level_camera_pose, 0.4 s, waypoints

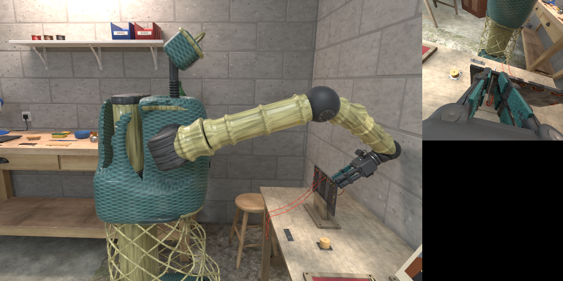R 550 410 1074, -79 61 4, 4 0 100, 18. Base. Camera 1326, 0 22 98, 100 0 0
R637603519421561504504500600018 B500500500

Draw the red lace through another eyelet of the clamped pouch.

R646606518436577503505500600018
